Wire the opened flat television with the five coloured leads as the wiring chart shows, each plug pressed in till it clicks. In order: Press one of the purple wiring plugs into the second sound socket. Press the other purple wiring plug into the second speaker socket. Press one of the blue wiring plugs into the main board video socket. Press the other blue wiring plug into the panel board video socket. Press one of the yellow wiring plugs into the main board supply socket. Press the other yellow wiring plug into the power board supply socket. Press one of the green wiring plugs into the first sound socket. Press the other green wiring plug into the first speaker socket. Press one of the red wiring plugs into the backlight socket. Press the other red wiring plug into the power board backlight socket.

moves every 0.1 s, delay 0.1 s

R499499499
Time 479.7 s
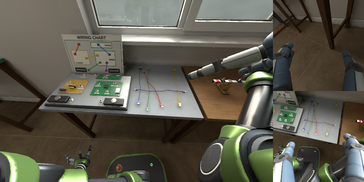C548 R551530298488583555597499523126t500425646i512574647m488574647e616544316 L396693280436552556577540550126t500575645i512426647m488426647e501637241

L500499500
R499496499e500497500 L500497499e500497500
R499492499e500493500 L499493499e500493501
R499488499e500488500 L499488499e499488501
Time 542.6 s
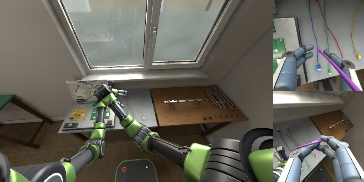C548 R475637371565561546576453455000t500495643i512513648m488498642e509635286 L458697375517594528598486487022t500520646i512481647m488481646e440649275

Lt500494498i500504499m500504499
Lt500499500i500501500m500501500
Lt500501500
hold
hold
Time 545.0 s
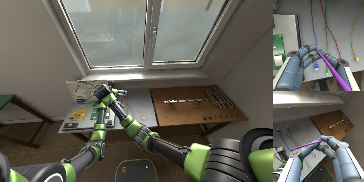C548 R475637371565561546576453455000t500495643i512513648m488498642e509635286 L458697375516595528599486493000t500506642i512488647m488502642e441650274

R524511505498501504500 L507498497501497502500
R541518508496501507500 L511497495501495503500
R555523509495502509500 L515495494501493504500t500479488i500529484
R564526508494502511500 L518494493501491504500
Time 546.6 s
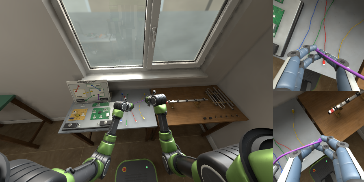C548 R536666365527589538590491457000t500495643i512513648m488498642e551655262 L482690365487594531592500540000t500506642i512488647m488502642e449654259

R507553498498501506500 L535496501502480505500t500480489i500530482
R504549500497502504500 L527496502503484504500
R503541500 L520497503502489504500
R501526499498501501500 L512498501502493502500
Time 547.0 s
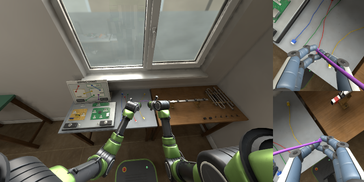C548 R538683365519591536590498457000t500495643i512513648m488498642e553656254 L493689365474592529579504561000t500506643i512488646m488502642e456652263

R500514498
hold
R499501499 L500499499500500500500
hold
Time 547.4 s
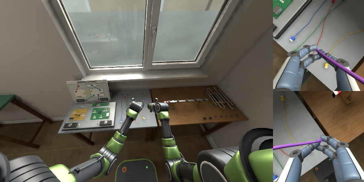C548 R539688364519592534590498456000t500495643i512513648m488498642e553656254 L496689366471591528576504565000t500506643i512488646m488502642e457652264

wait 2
R500499499
L498499499
L497500499
Lt500480490i500531482
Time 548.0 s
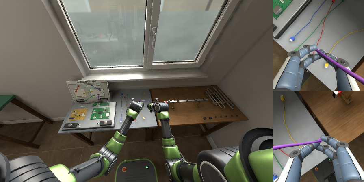C548 R539689364519592534590498456000t500495643i512513648m488498642e553656254 L495689366471591528576504564000t500506643i512488646m488502642e457652264

hold
hold
hold
B500502500
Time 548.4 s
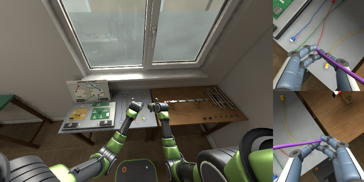C548 R539689364519592534590498456000t500495643i512513648m488498642e553656254 L495689366471591528576504564000t500507644i512489646m488502642e457652264

B499510500
B498521500
B498533500
Lt500479489i500531481m500512493 B497543500
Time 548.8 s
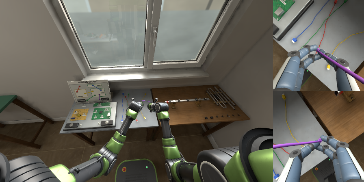C548 R537689364519592534590498456000t500495643i512513648m488498642e552656254 L494689365470591528576505564000t500507644i512489646m488503642e456652263

L496499499 B496552499
B495559499
B496564500
B495567500
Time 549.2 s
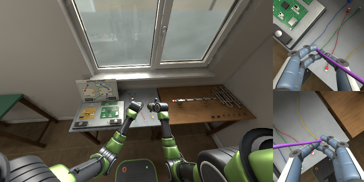C548 R538688364519592534590498456000t500495643i512513648m488498642e556656254 L495689365471591528576504564000t500507644i512489646m488503642e460652264

B495569499
B495569499
B495568500
B495563500
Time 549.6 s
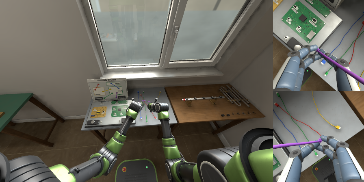C548 R539689365519592534590497456000t500495643i512513648m488498642e557656254 L495689366471591528576504564000t500507644i512489646m488503642e461652264

B496557500
B497549500
B497541500
B497531499
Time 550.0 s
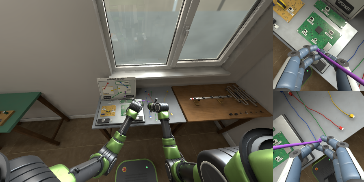C548 R539688365520592534590497456000t500495643i512513648m488498642e554656254 L496689366471592528577504564000t500507644i512489646m488503642e458652264

B498520500
hold
hold
hold
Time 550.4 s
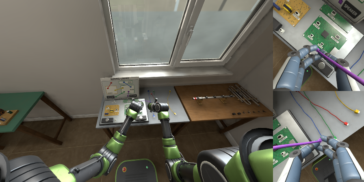C548 R540688365519592534590497456000t500495643i512513648m488498642e554656254 L496689366471592528577504564000t500507644i512489646m488503642e458652264

Li500532480
hold
hold
hold
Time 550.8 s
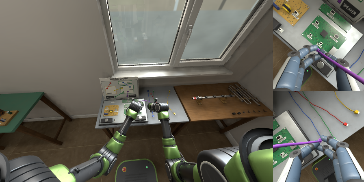C548 R539689364519592534590498456000t500495643i512513648m488498642e553656254 L495689366471591528576505564000t500507644i512489646m488503642e457652264

hold
hold
R500498494 L499506493
R498496489 L498513488499500501500
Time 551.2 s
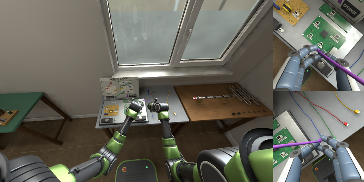C548 R539689364519592534590498456000t500495643i512513648m488498642e553656254 L495689366471591528576504564000t500507644i512489646m488503642e457652264

R495494490 L497523490
R494493495501501499500 L497528497500500500500
R494494502 L497529504
R496495507 L497525508
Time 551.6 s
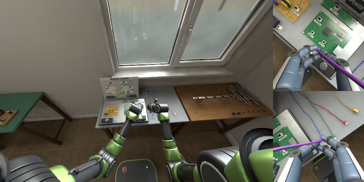C548 R538687363520592534590497456000t500495643i512513648m488498642e553656252 L494697364470591528576505564000t500507644i512489646m488503642e456653262

R497497507 L498517507
hold
L499503501
hold
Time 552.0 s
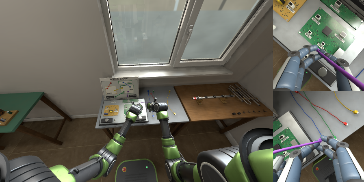C548 R537686364520592535589497455000t500495643i512513648m488498642e553656254 L494701365471592528576505564000t500507644i512489646m488503642e456653262

hold
hold
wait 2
R499499499
R498499499
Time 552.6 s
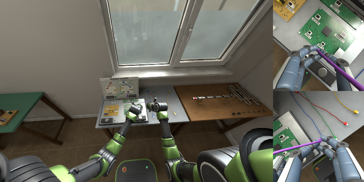C548 R537686364520592535589497455000t500495643i512513648m488498642e553656254 L494701366471592528576505564000t500507644i512489646m488503642e456653262

hold
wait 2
R500500499
hold
Lt500480490i500532479
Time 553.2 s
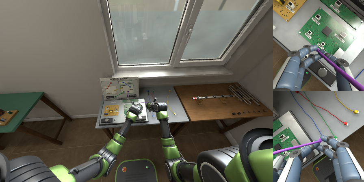C548 R536686364520592535589497455000t500495643i512513648m488498642e553656254 L494701366471591528576505564000t500507644i512489646m488503642e456653262

L499501502500501498500
L498504506501501495500
L497507511501502492500
L497509514501502491500t500478488
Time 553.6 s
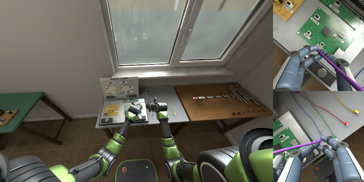C548 R537686364520592535589497455000t500495643i512513648m488498642e553656254 L494703367475592528577502564000t500508644i512490645m488504642e455653263

L497510515501502492500
L498510512501501494500
L499510508
L501507504
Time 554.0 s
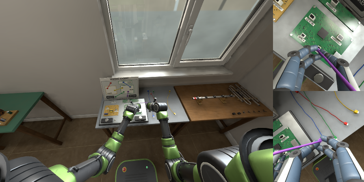C548 R537686364520592535589497455000t500495643i512513648m488498642e553656254 L493705371481594529578496562000t500508644i512490645m488504642e455652264

L502505502
L501502502
L499502501
L497501501
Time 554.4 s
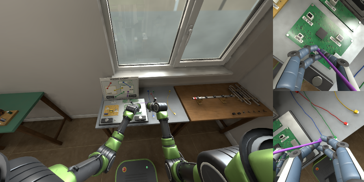C548 R537686364520592535589497455000t500495643i512513648m488498642e553656254 L494707373482594530578495562000t500508644i512490645m488504642e455652266

L496501499
L496500497
L497501496
L499501495
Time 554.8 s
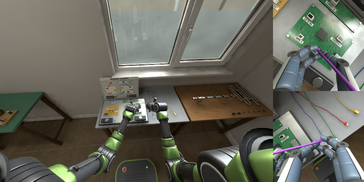C548 R537686364520592535589497455000t500495643i512513648m488498642e553656254 L493708372482594530578495562000t500508644i512490645m488504642e455652265

L501501496
L503502496
L503502498
L503502500
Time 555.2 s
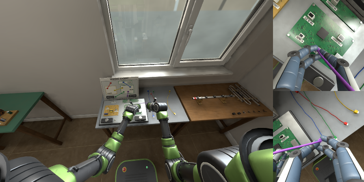C548 R537686364520592535589497455000t500495643i512513648m488498642e553656254 L493708372482594530578495562000t500508644i512490645m488504642e455652265

L502502502
L501502503
L499503503
L497503501
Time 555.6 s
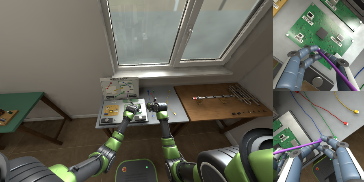C548 R537686364520592535589497455000t500495643i512513648m488498642e553656254 L494708373482594530578495562000t500508644i512490645m488504642e455652266

L496503500
L496504497
L497504496
L498504495
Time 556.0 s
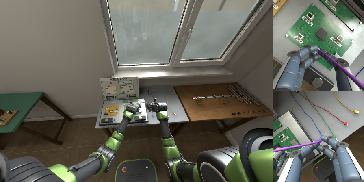C548 R536686364520592535589497455000t500495643i512513648m488498642e553656254 L493708373482594530578495562000t500508644i512491645m488504641e455652266

L499505496i500530481
L500505497
L500505498
L500505499
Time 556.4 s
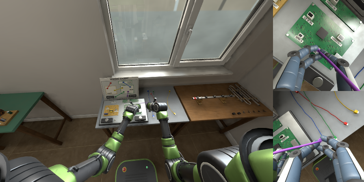C548 R537686364520592535589497455000t500495643i512513648m488498642e553656254 L493708372482594530578495562000t500509644i512491645m488504641e455652265

hold
L499506499
hold
hold
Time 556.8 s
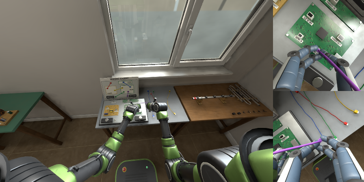C548 R537686365520592535589497455000t500495643i512513648m488498642e553656255 L493708373482594530578495562000t500508644i512491645m488504641e455652266

hold
L498507498
L497508498
L497509497
L497509497
L497509497
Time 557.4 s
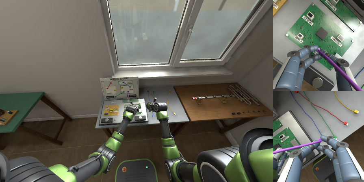C548 R536686365520592535589497455000t500495643i512513648m488498642e553656255 L493708373482593531578495562000t500509644i512491644m488504641e455652266

Lt500477487i500529482
hold
hold
L498510498499495500500
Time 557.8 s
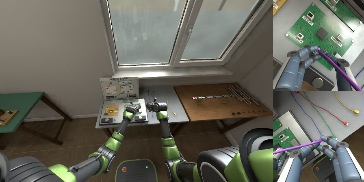C548 R536686365520592535589497455000t500495643i512513648m488498642e553656255 L493709373482593531578494562000t500509644i512491644m488504641e455652266

L498511498499490500500
L499511498499490500500t500472482i500523490
L498511498499494500500
L497511497498503500500
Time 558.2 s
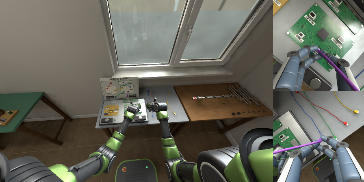C548 R536686365520592535589497455000t500495643i512513648m488498642e553656255 L493709373479593529573495568000t500507643i512489646m488504641e456652267

L497508497499511500500t500475485i500526487
L498504497499515499500t500478487i500529485
L498503496500515500500
L498503497500511500500
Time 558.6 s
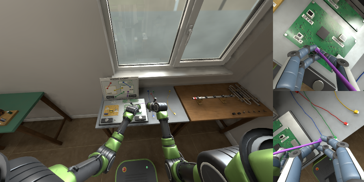C548 R537686364520592535589497455000t500495643i512513648m488498642e553656254 L493711372483594531579495561000t500505642i512488647m488503641e455652265

L498503497500506500500
L499503498499498500500
L499503499499491500500i500530484
L499503499499491500500
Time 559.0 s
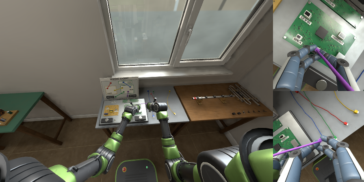C548 R537686364520592535589497455000t500495643i512513648m488498642e553656254 L493711372484594531582495558000t500505642i512488647m488503641e454652265

hold
Lt500479488i500530483
L499504498
hold
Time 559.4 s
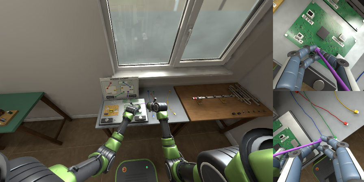C548 R536686364520592535589497455000t500495643i512513648m488498642e553656254 L493710372482594530579495562000t500505642i512488647m488503641e455652265

hold
L499504498
hold
L500506498
L500507498
L501508498t500480489i500531482
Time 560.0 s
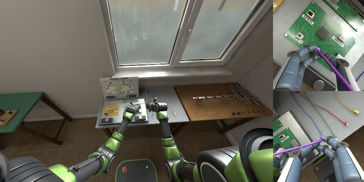C548 R537686364520592535589497455000t500495643i512513648m488498642e553656254 L493710372482594530578495562000t500505642i512488647m488503641e455652265

L501510498
L501511498
L501512498
L501513498t500477485i500527487
